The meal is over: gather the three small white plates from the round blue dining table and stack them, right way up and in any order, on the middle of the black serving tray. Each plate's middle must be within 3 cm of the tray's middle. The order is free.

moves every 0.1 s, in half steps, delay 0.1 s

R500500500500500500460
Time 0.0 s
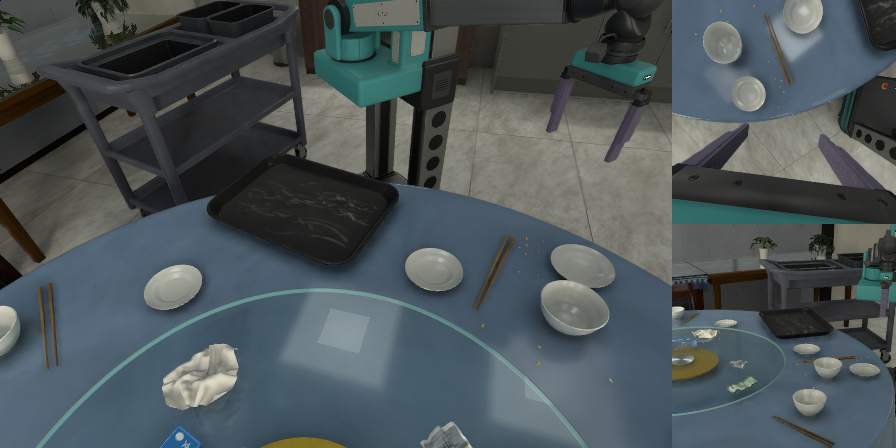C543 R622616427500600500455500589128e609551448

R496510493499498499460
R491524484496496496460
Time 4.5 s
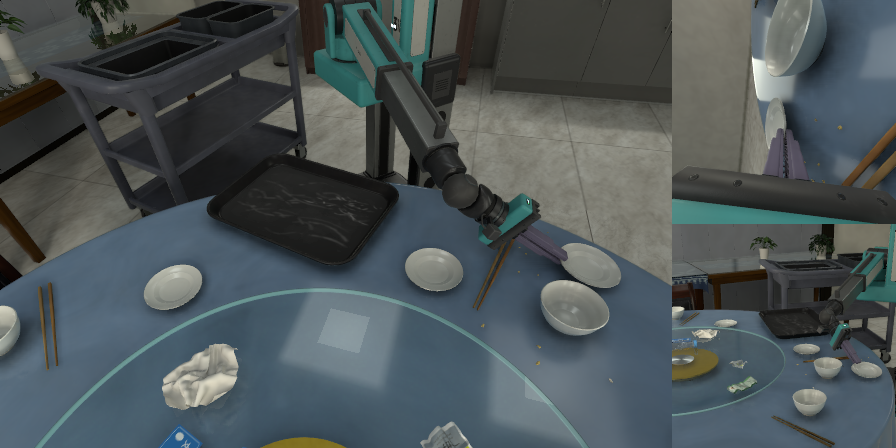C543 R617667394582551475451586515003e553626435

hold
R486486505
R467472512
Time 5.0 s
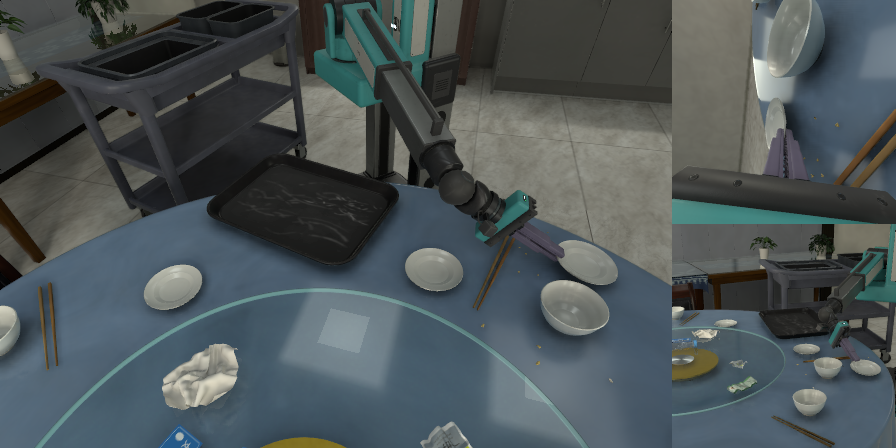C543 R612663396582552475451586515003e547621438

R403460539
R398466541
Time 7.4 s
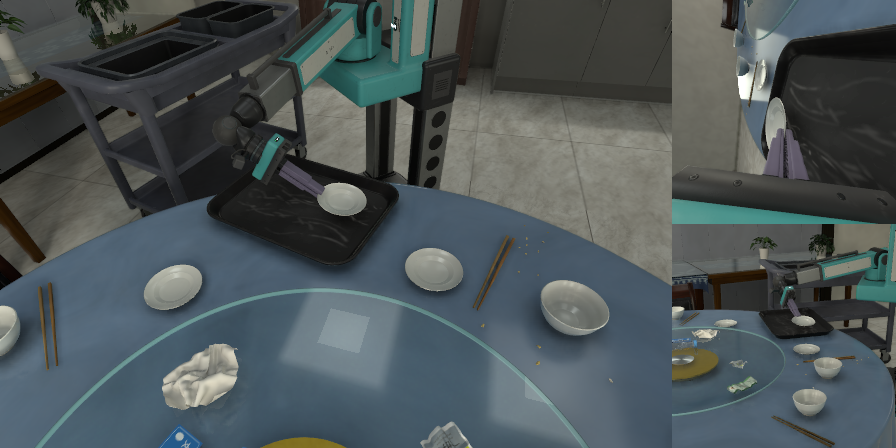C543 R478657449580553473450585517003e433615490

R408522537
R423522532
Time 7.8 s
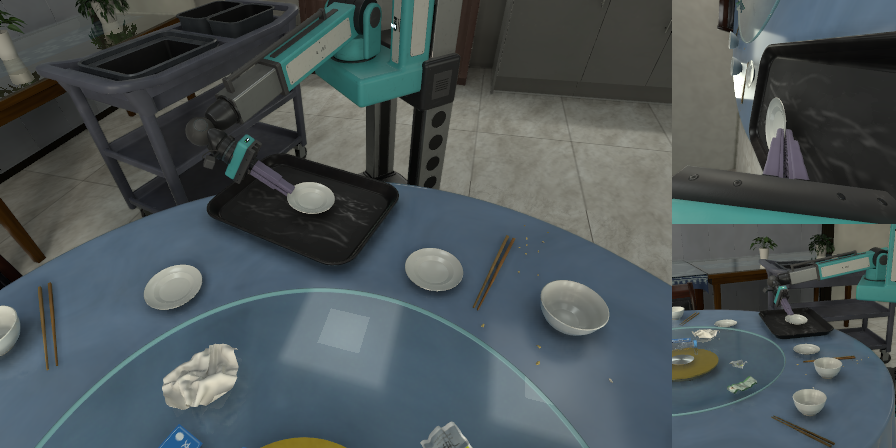C543 R460661457580554473449584517003e419619494

R490502504
hold
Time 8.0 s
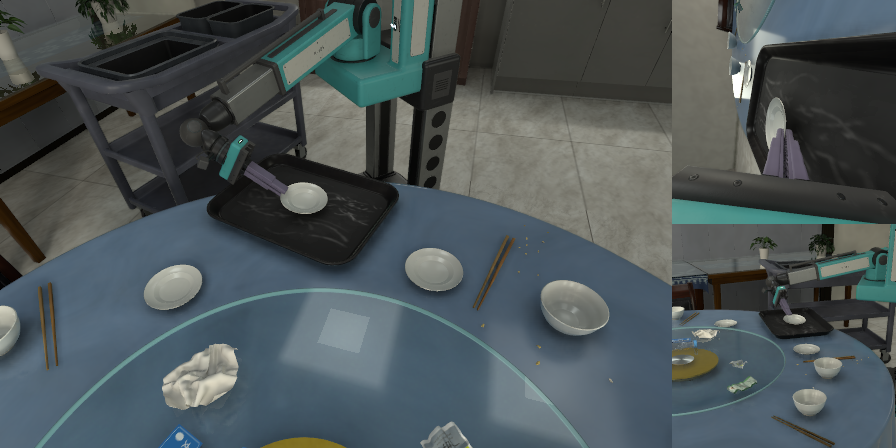C543 R458662457580554473449584517003e418619495

R500500500
hold
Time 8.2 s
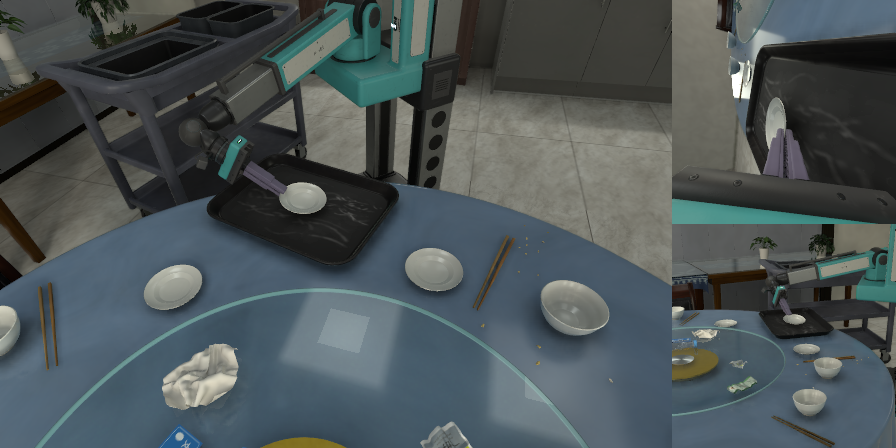C543 R458662457580554473449584518003e418619495

hold
R500508500
R501516499
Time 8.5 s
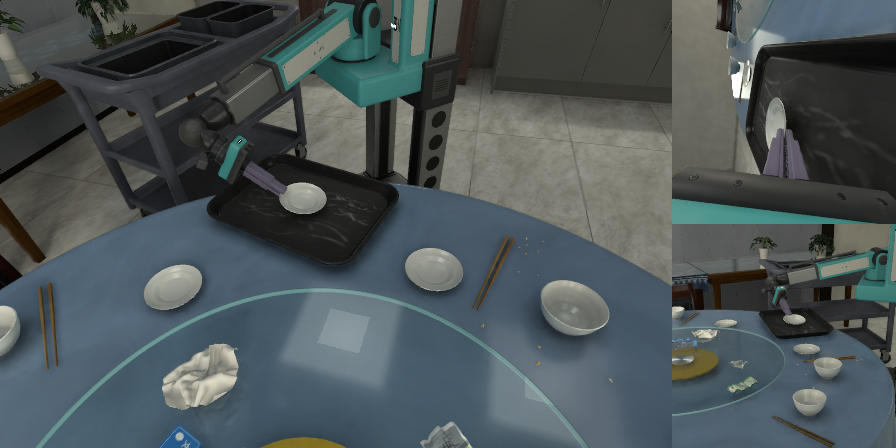C543 R458662457580554473449584518003e418619495

R500516497
R500512497499502501529
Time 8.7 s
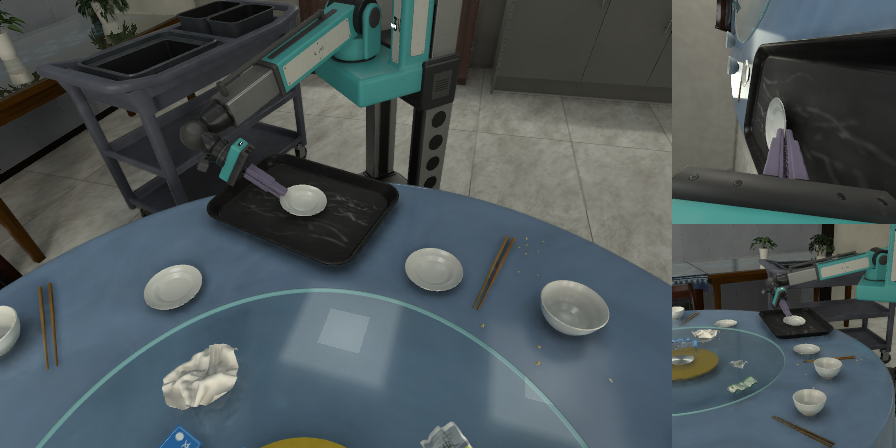C543 R458664457580554473449584518003e418621495

R500506500
R501502501500500500500
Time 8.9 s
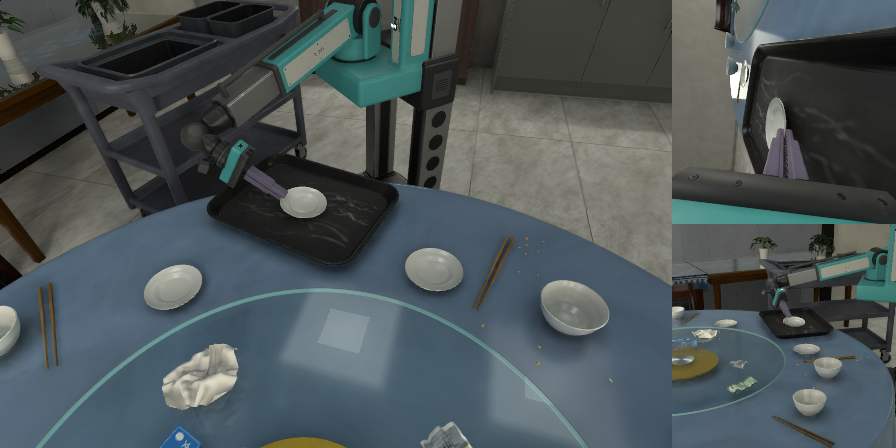C543 R458665457579554472449584517003e418622495

hold
hold
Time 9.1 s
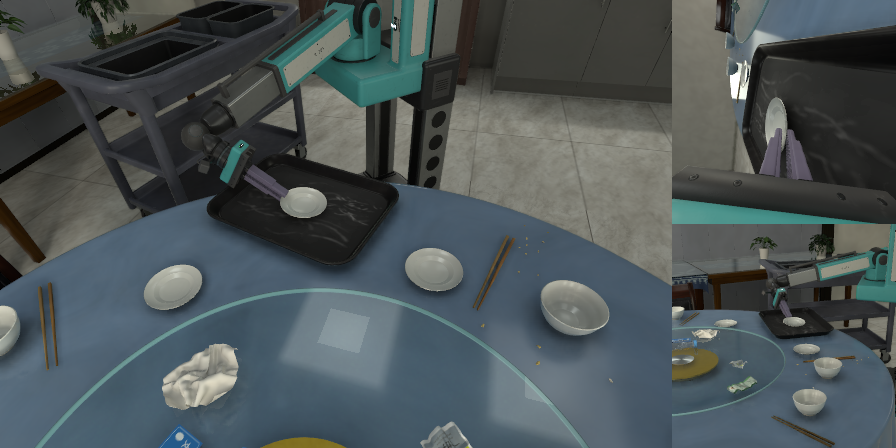C543 R458665457580554473449584517030e418622495

hold
hold
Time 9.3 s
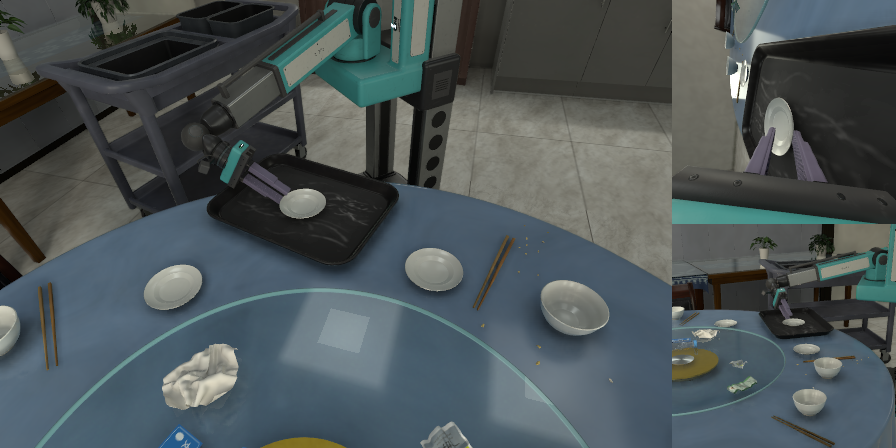C543 R458665457580554473449584517032e418622495

hold
R497502500504500513500
R496504501509500524500
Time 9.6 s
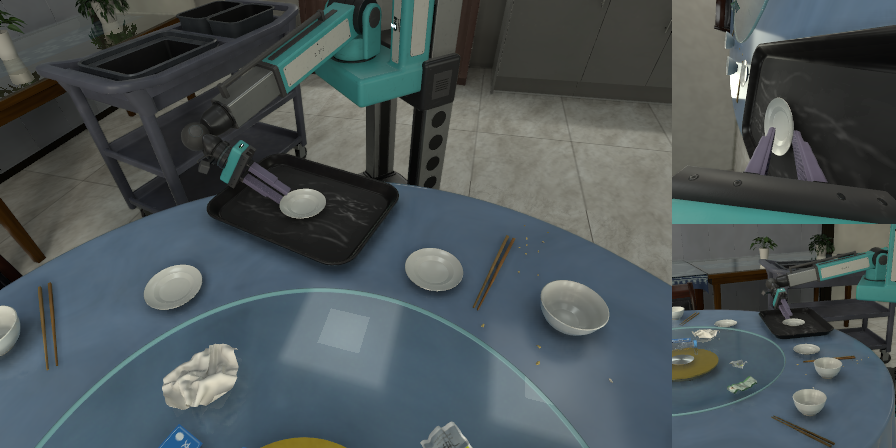C543 R458666457578557473446582518032e419620495

R490504504509500527500
R483502502508500523500
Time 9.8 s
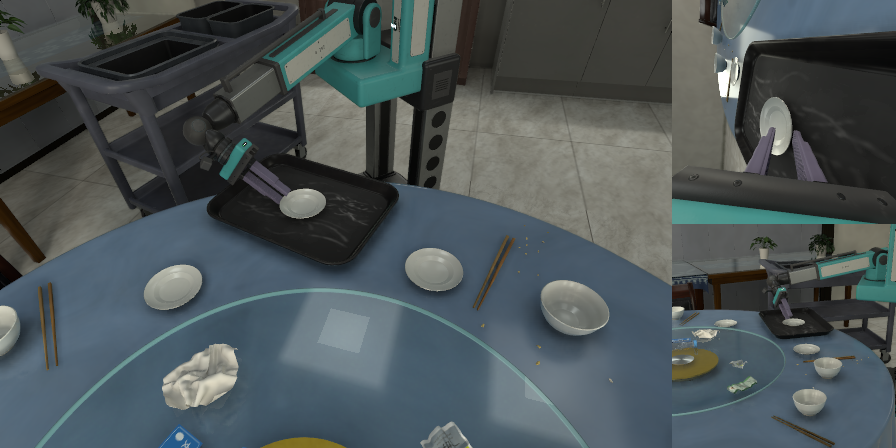C543 R457666457571565475438576521032e422616494

R472494496505500514500
R461484482501502504500
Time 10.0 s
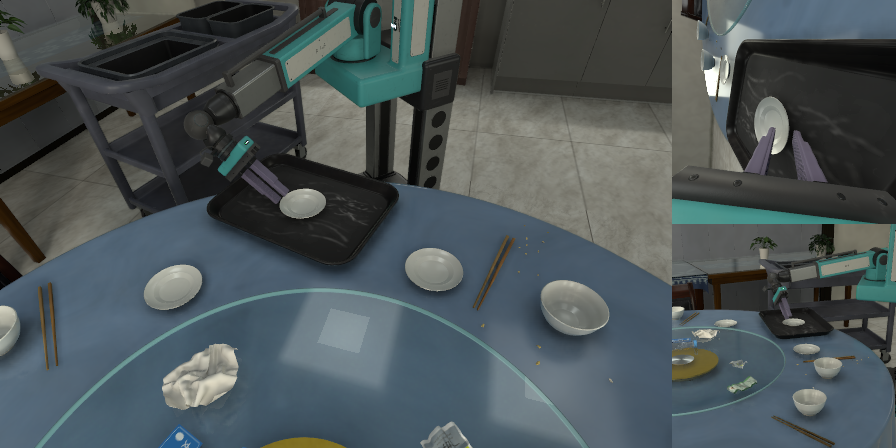C543 R454666457567570477434571523032e423613493

R445474462499512499500
R432466443496522496500
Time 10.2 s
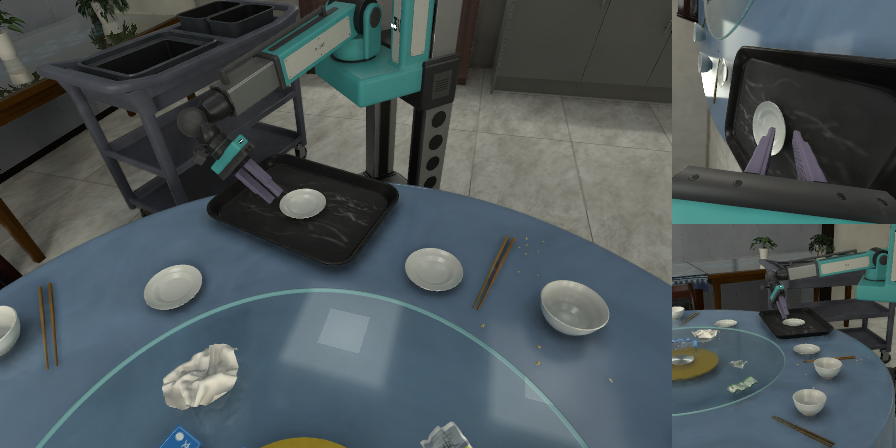C543 R449663454567570474435572525032e418611491

R427462431493528493500
R424464426492532491500
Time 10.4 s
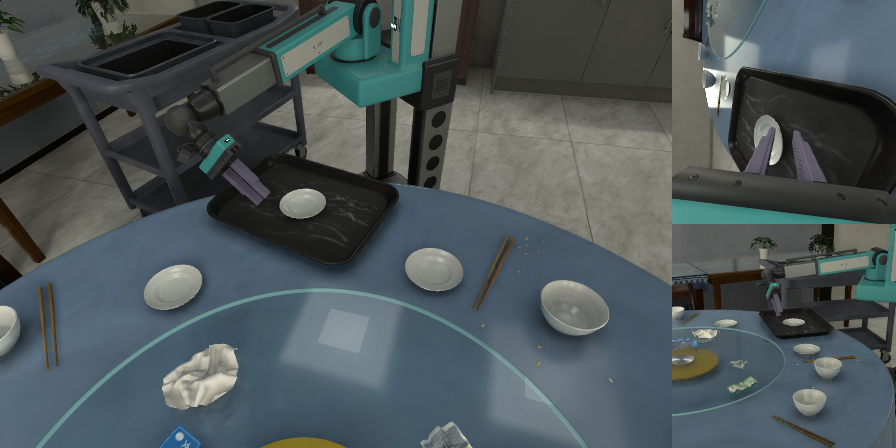C543 R441659446566568466439574529032e411609489

R423472424492536491500
R423480424493536493500
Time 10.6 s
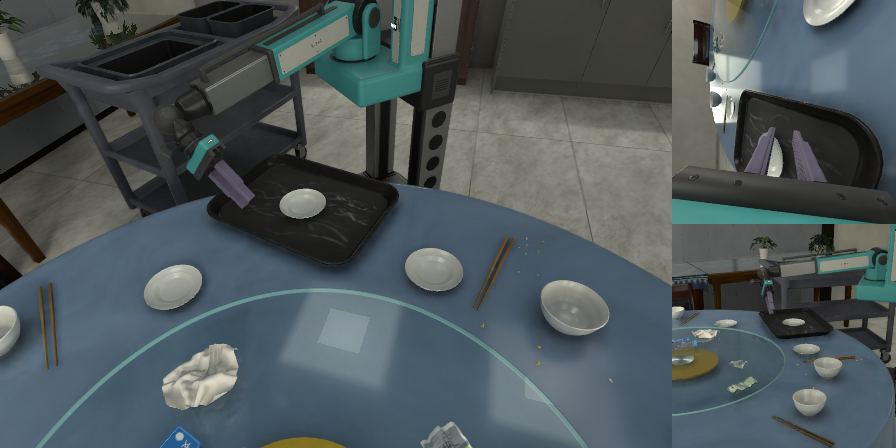C543 R433656438563564456446576535032e406608487

R420492424493536493500
R420502424490536493500
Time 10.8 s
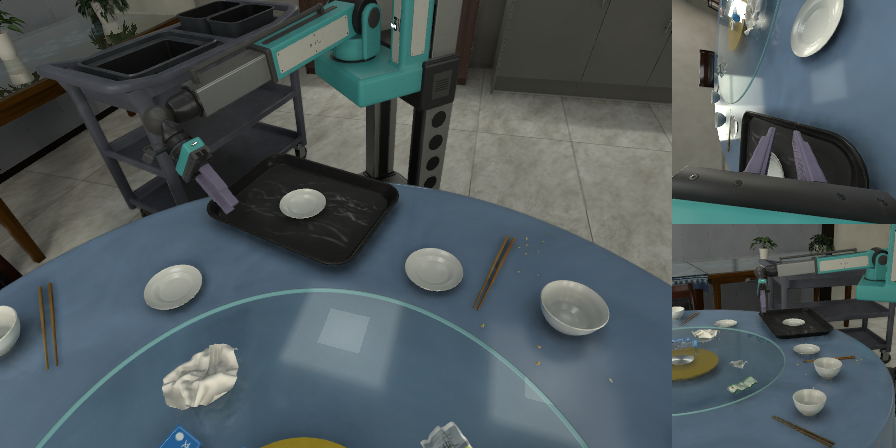C543 R427655432560562450451578539032e403608486

R422512425490536493500
R420518427493536493500
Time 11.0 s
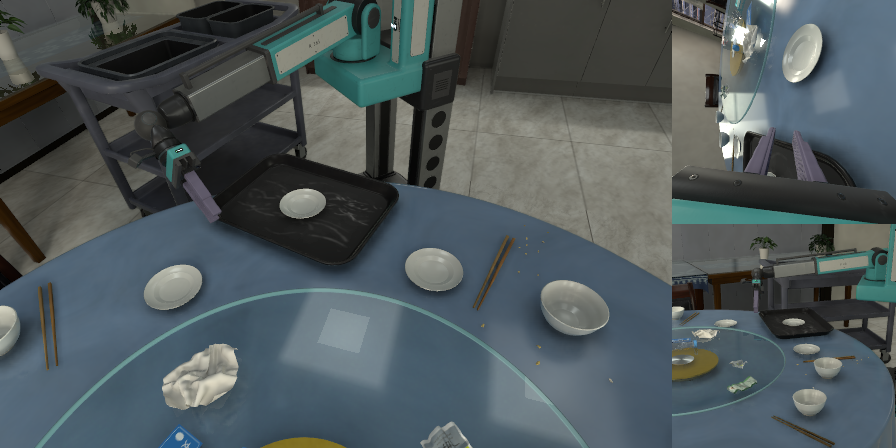C543 R416656422553558438460581543032e396612483

R420522427493536493500
R422520428493536493500
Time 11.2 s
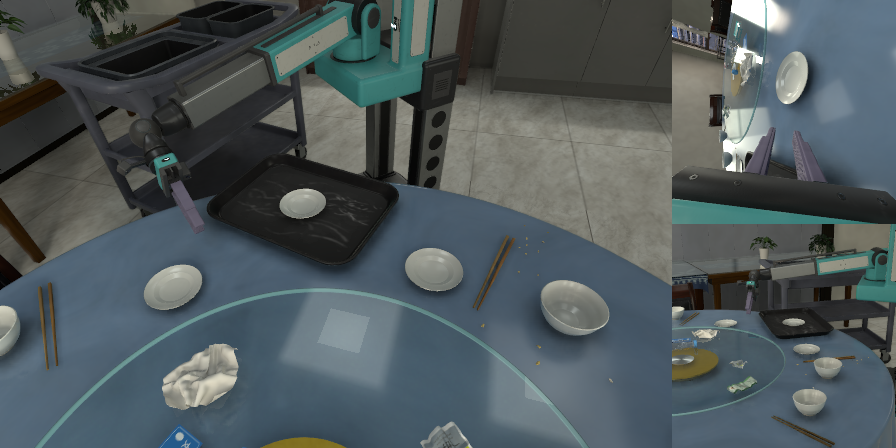C543 R408658414546555431469583545032e392616481

R430520437493528496500
R442518450494518497500
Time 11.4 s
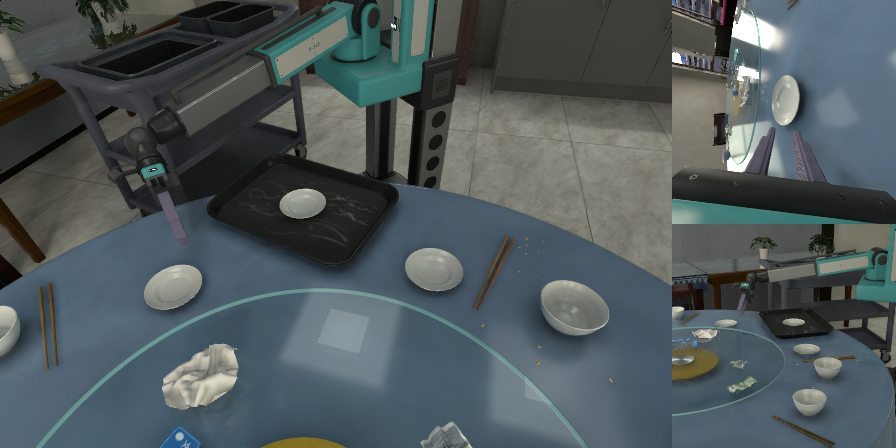C543 R400660407540553425475585547032e389619478

R461512468497510497500
R481506482
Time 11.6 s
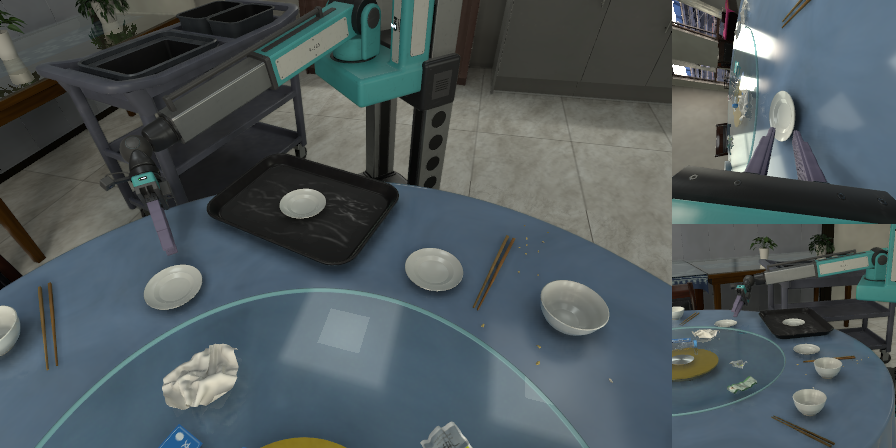C543 R395662403537551423478586546032e386621475

R493502493
hold
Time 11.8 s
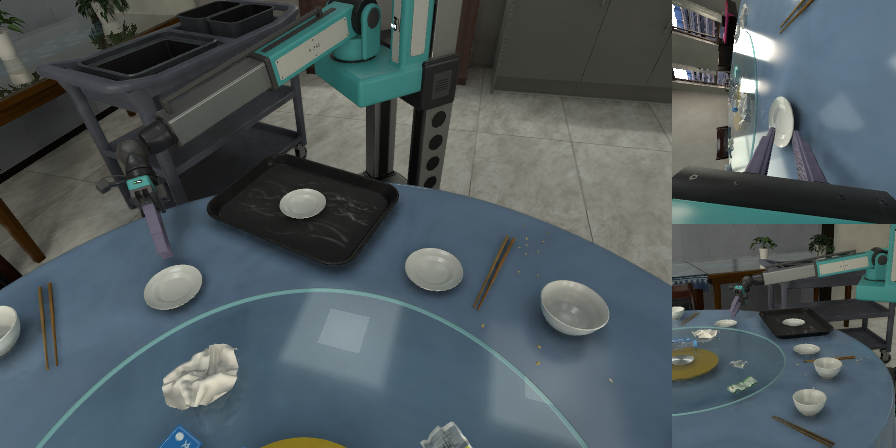C543 R394662402537551422479586547032e386622474

hold
hold
hold
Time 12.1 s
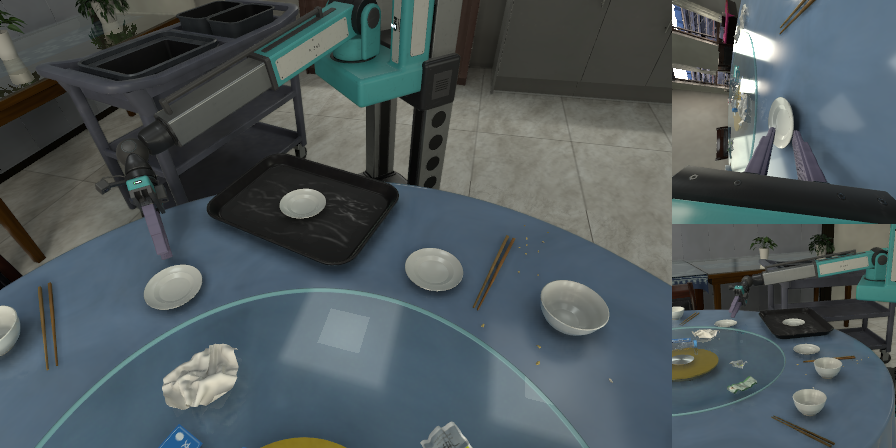C543 R394662402537551422479586547032e386622474

R503514492
R506526480
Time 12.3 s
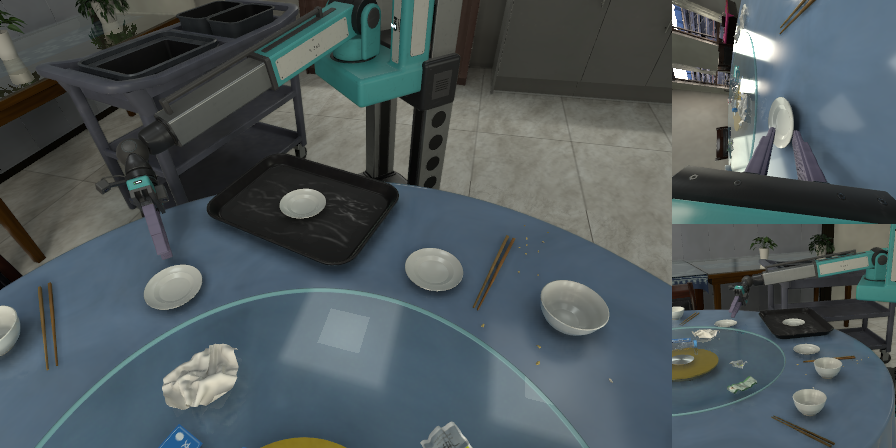C543 R395663402537551422479586547032e386623474

R509526472
R511518471
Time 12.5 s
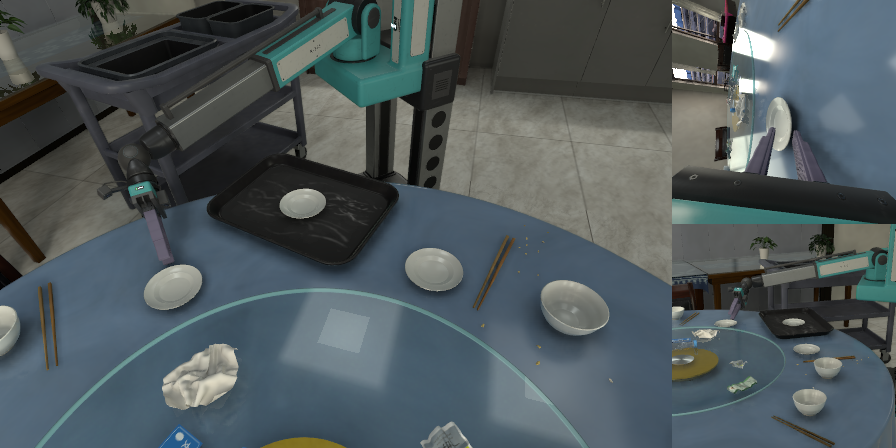C543 R395666399537551422479586546032e386625471

R511508476
R509502483
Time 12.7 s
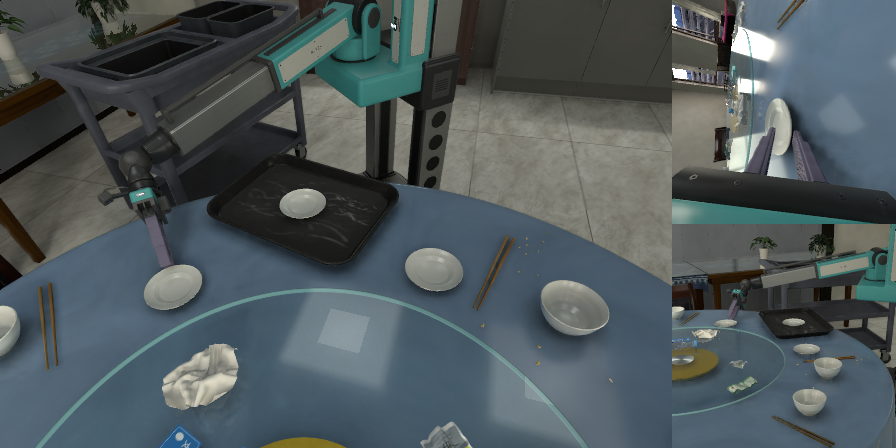C543 R396667397537551422479586546032e387626470

R506500489
hold
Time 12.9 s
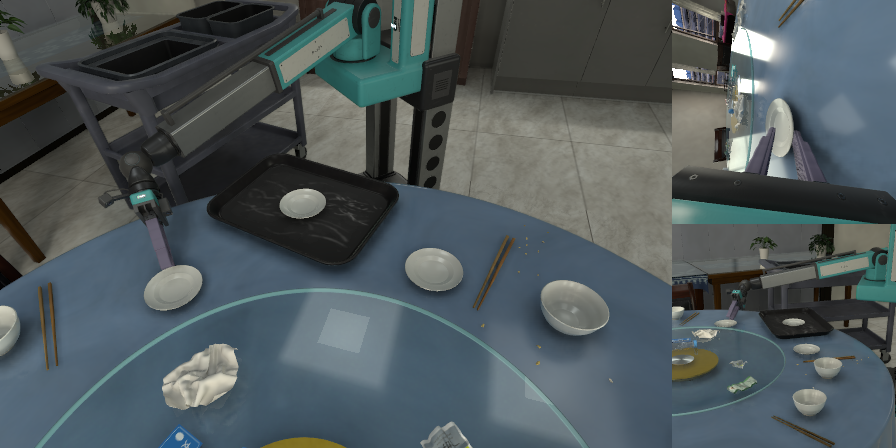C543 R397667395537551422479586547032e388626467

hold
R499500501500500500468
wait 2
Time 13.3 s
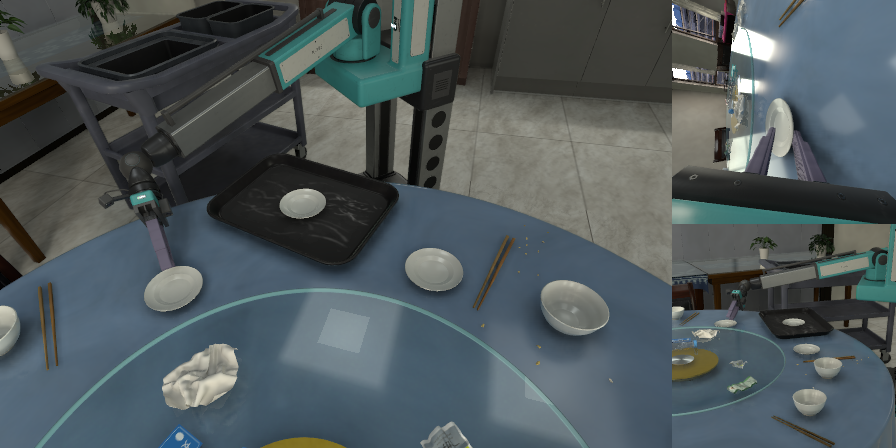C543 R397667395537551422479586547032e388626467

R500500500
hold
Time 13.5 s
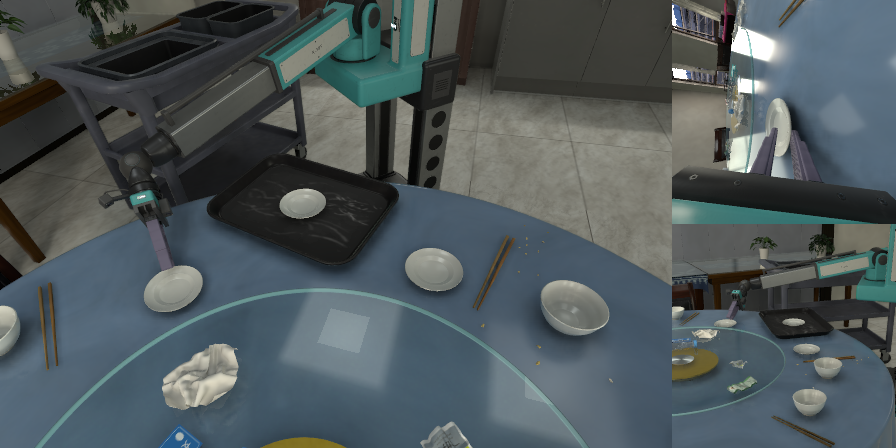C543 R397667395537551422479586547003e388626467

hold
hold
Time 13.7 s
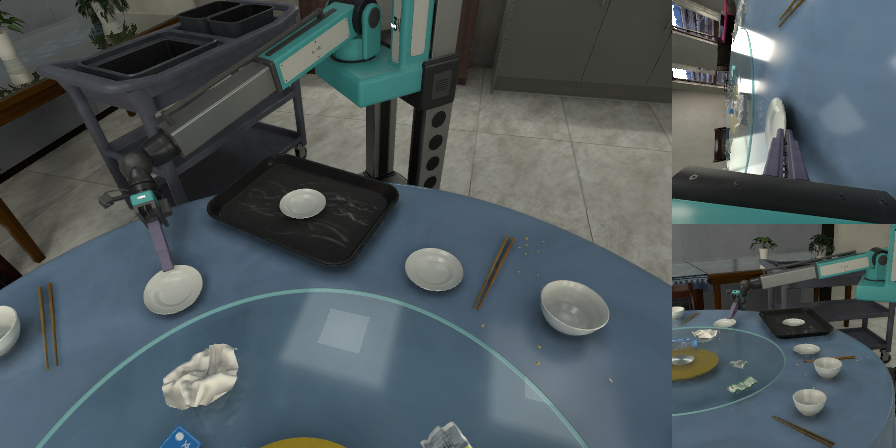C543 R397667395537551422479586547003e388626467

hold
R510486510
R523472525
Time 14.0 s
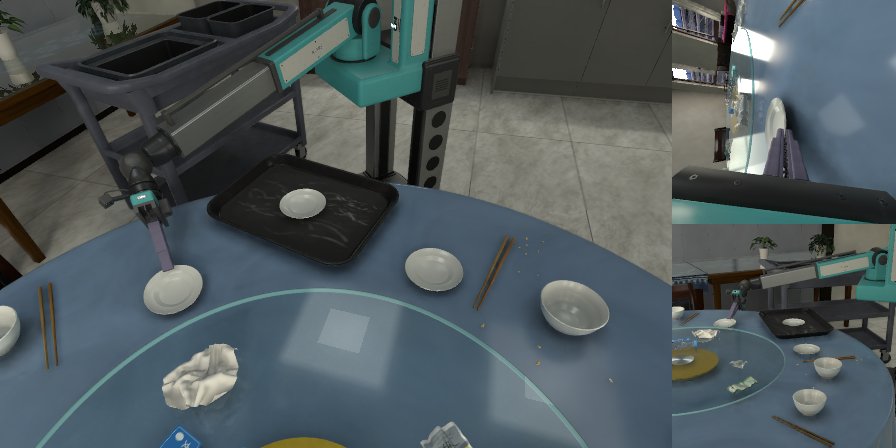C543 R398666396537551422479586547003e389625468

R544462547499492501500
R563458567500482500500
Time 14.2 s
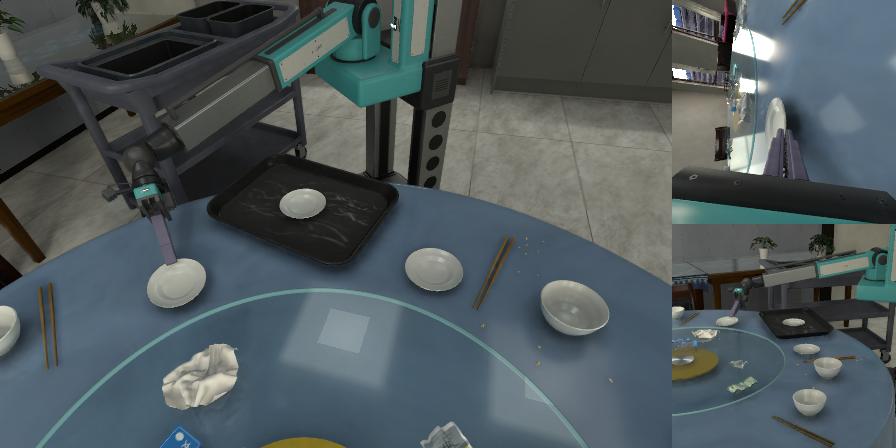C543 R402662400538551423477586546003e392622472

R573462577501476501500
R577466582501472501500
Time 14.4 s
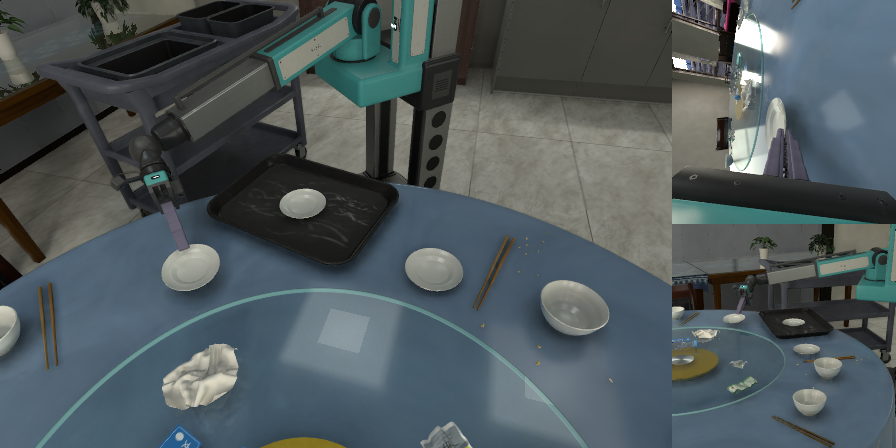C543 R410658408544552427473585544003e396617478

R579476585500470500500
R581484586501468499500
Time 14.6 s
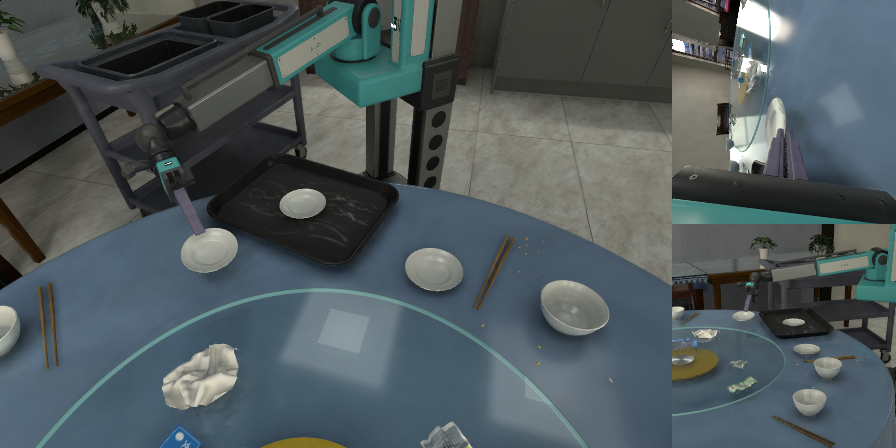C543 R418655417551552432468585541003e399615483

R581492586501468499500
R581498586501470501500
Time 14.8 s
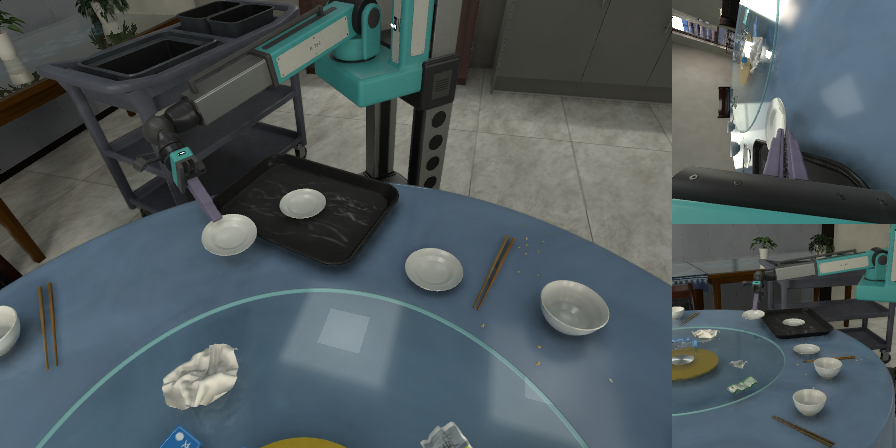C543 R427654427558553438464585538003e403614488

R582504587501470501500
R582510587503470500500
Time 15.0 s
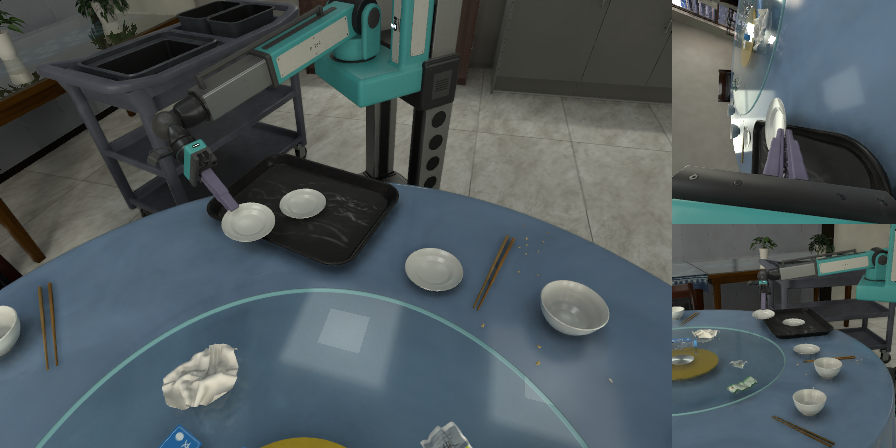C543 R435654436564553445459585534003e407613493

R579516587501468499500
R577518584500470500500
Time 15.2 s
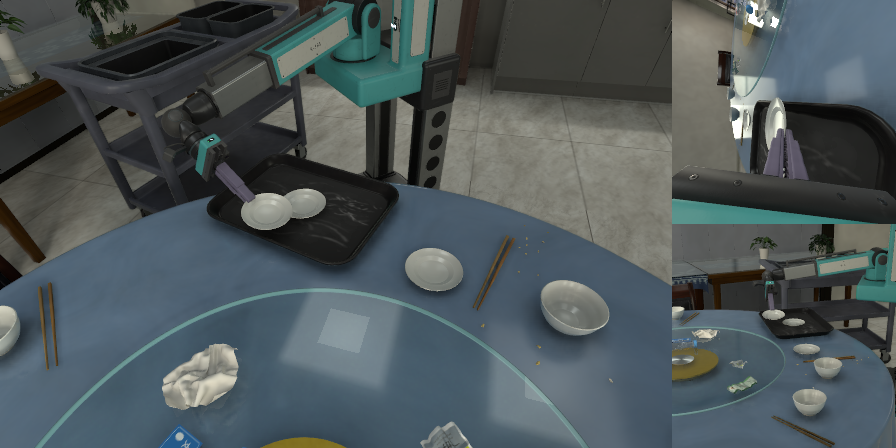C543 R444656445570554452456584530003e412614497

R568520576501476501500
R558518561503484500500
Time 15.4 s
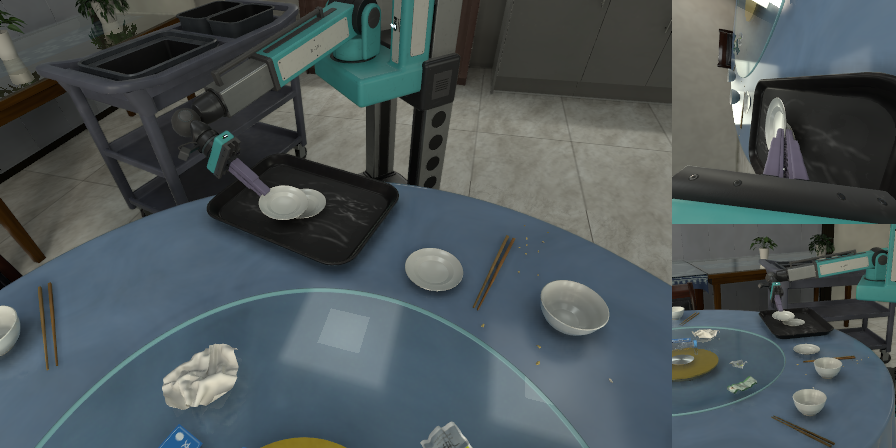C543 R451658454573554459453584526003e417616501

R538514541501492499500
R519508523
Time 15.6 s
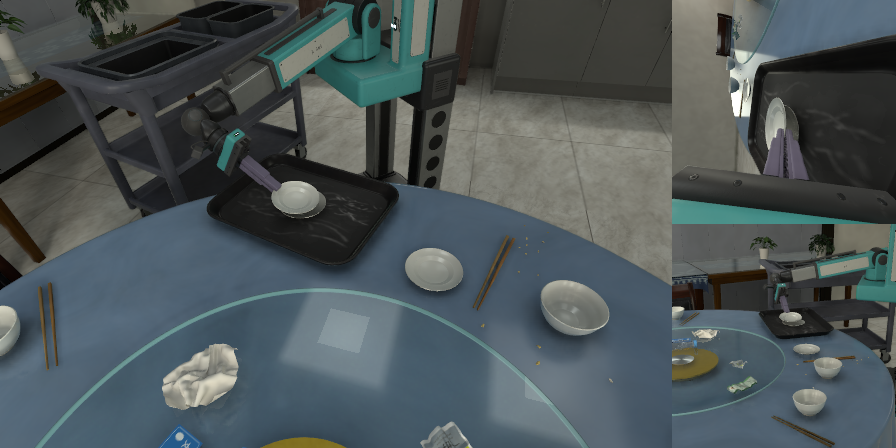C543 R456660458575554461452584525003e420617503

R507504510500498500500
hold
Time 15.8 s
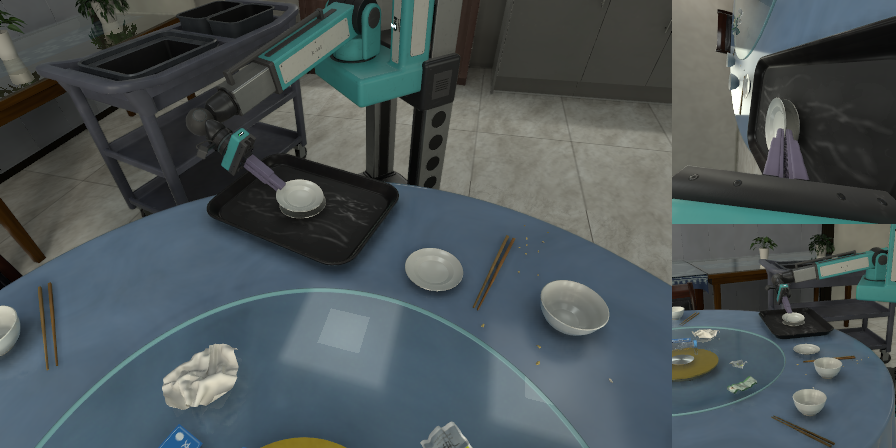C543 R457660460575554462452584524003e421617505

hold
hold
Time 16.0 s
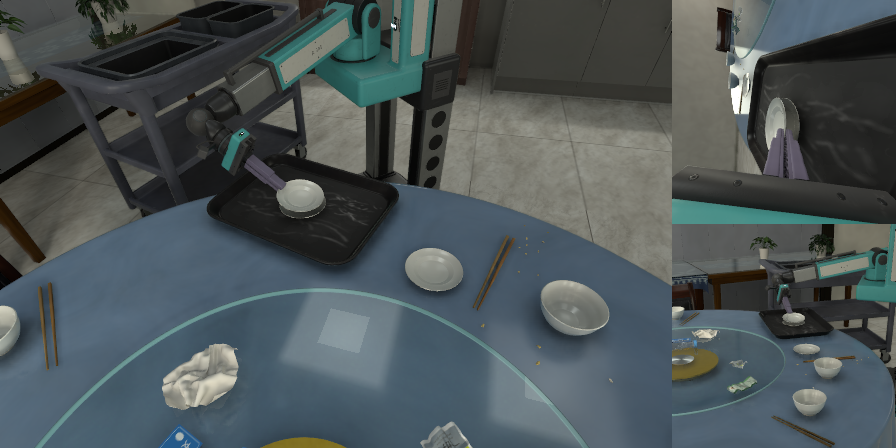C543 R457660460575554462452584524003e421617504

R499506499
R500516497
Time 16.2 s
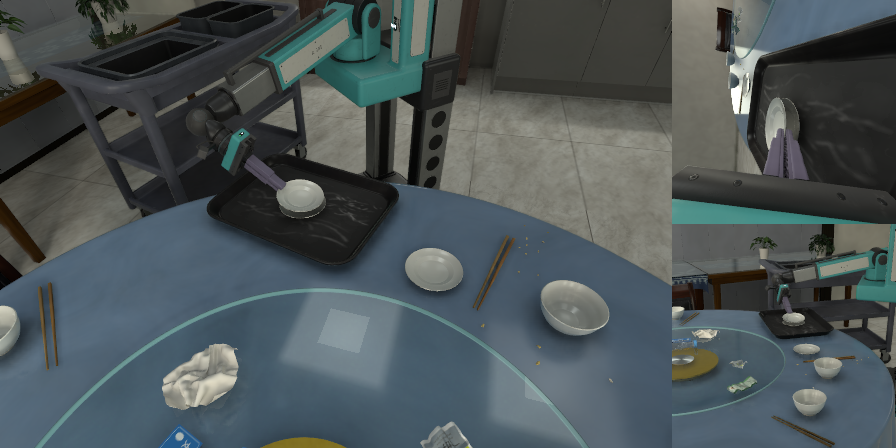C543 R457660460575554462452584524003e421617504

R500516497
R500512500500500500529
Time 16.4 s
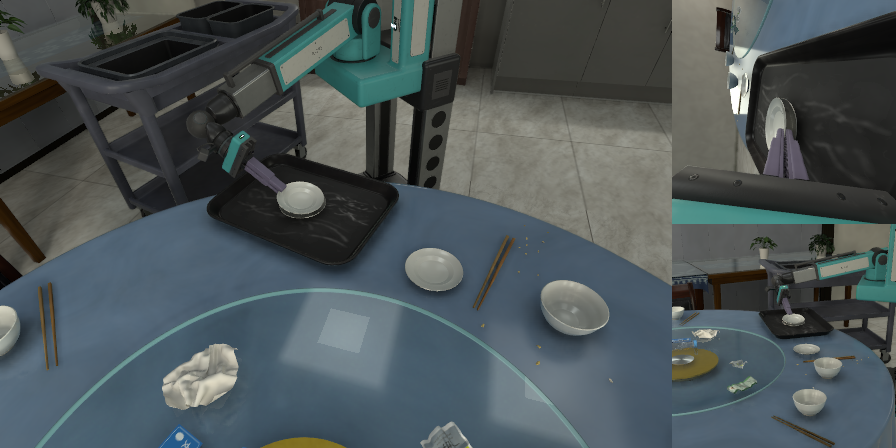C543 R457663459575554462452584524003e421619504

hold
hold
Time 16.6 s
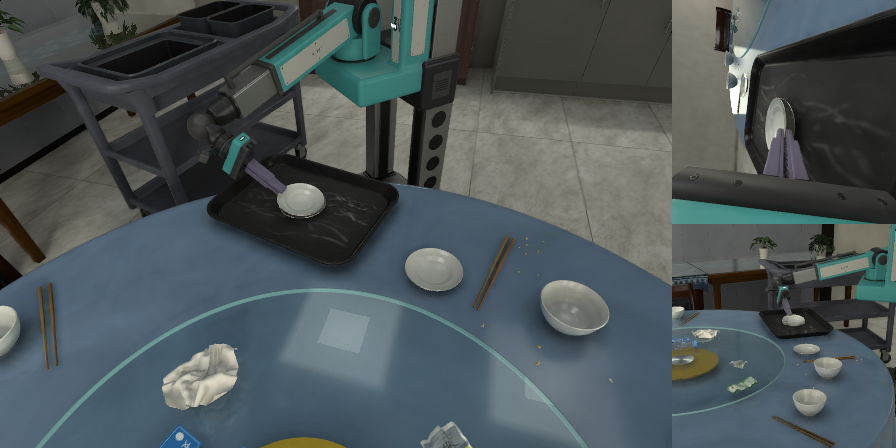C543 R457663459575554462452584524003e421620504

hold
hold
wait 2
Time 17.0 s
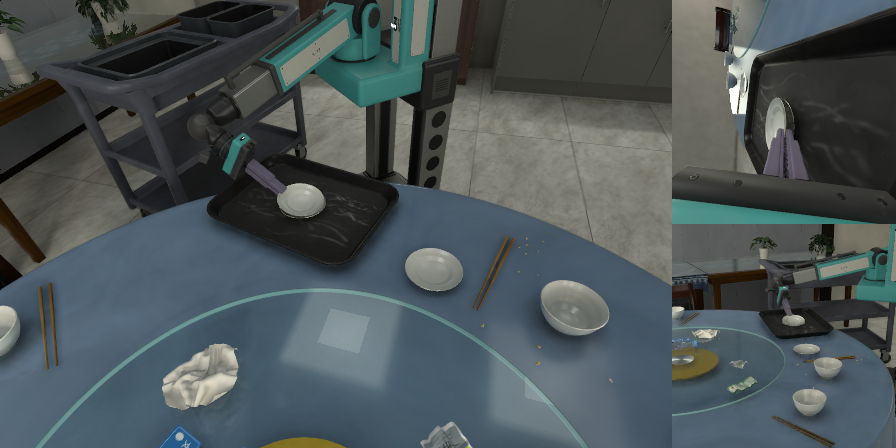C543 R457663459575554462452584524003e421620504

hold
hold
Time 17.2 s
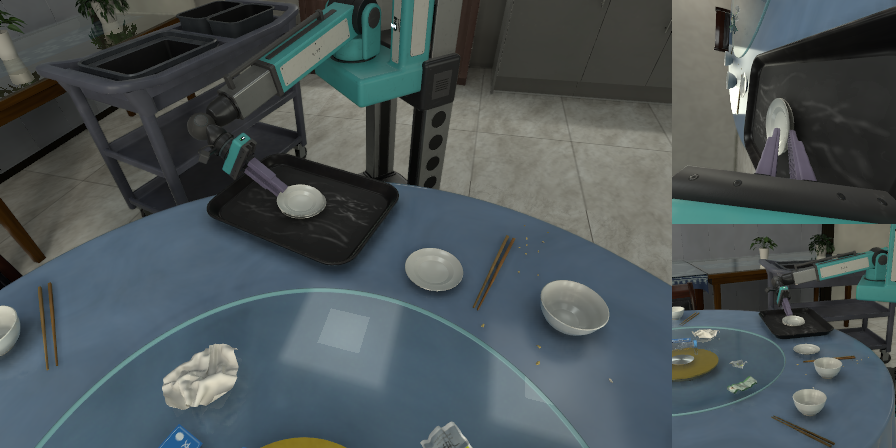C543 R457663459575554462452584524032e421620504

hold
hold
